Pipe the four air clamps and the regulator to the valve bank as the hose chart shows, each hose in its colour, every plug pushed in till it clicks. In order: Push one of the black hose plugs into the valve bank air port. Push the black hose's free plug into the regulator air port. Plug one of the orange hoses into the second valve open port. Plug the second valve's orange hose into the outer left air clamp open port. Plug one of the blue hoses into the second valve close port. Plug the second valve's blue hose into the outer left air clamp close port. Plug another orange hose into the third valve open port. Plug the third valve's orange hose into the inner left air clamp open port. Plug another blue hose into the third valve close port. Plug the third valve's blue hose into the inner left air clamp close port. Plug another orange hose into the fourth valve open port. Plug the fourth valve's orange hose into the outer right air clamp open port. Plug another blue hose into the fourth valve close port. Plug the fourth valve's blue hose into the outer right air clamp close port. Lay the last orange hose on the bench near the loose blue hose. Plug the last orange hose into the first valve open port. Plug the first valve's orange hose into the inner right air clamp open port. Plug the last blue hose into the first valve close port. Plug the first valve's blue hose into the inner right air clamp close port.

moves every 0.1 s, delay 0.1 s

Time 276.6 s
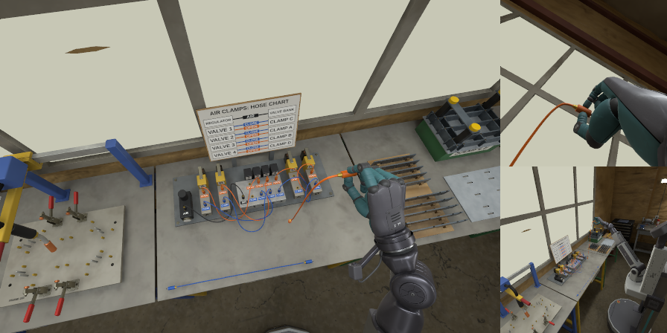C562 R546609307461525589495403525000t518536604i519560605m507533570r492529564l483531556e566640239

hold
R497501501
R493502500499500500500
R487503499498500500500
R481504498498500499500
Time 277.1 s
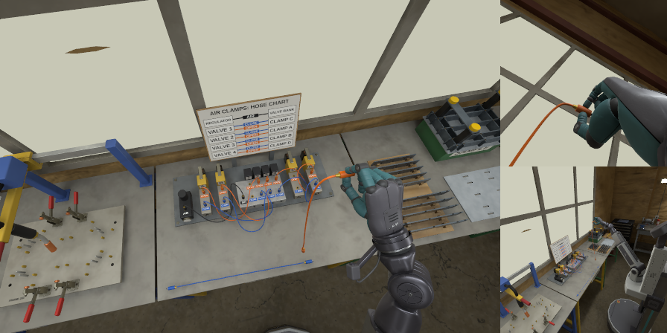C562 R544610307461526588495404526000t518536604i519560605m507533570r492529564l483531556e564641239

R473505497497500499500
R467507496496500499500
R460509495495500499500
R454510494495500499500i502492495
R450511493494500499500t499505497i502491494
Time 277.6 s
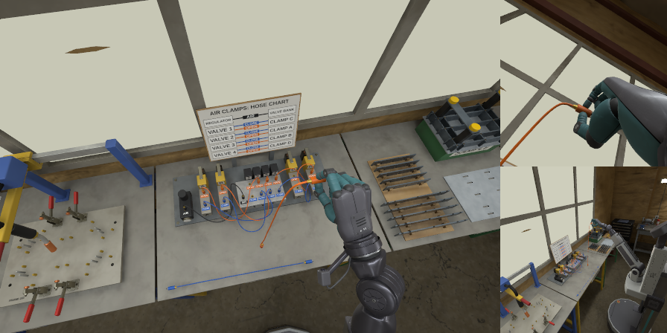C562 R526614305462532587494406532000t518536604i519559605m507533570r492529564l483531556e548641235

R449511493494500499500t499506497i502490494
R449511493494499498500t500507496i502489493
R449511493494499498500t501509495
R449511493494500498500t501510494i502489493
R449511493494500499500
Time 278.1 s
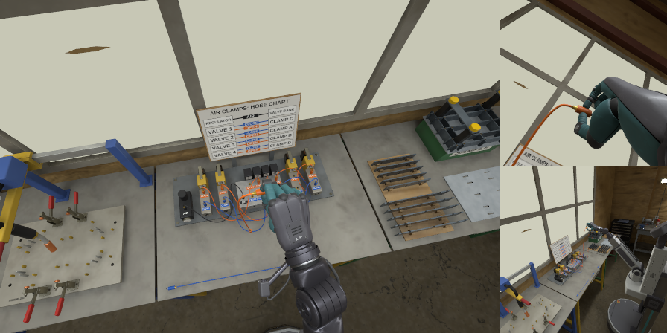C562 R499620301463542583492410542000t517536604i519558603m507533570r492529564l483531556e525642232

R449511493494500499500
R449511493494499498500
R449511493494499498500
R450511494494500499500
R449511494494500499500
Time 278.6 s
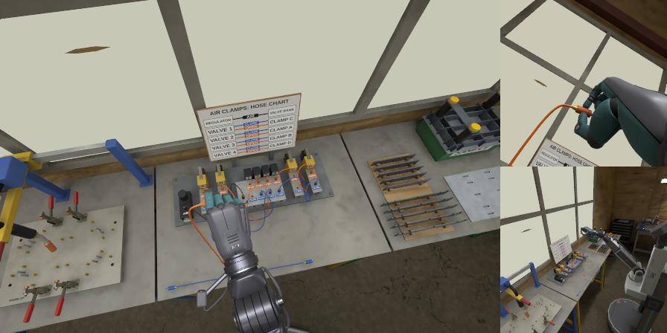C562 R471626298464551578490415552000t517536604i519558603m507533570r492529564l483531556e501641229

R449511493494499499500
R450511493494499499500
R453510494494500499500
R457509495495500499500
R462509495496499499500
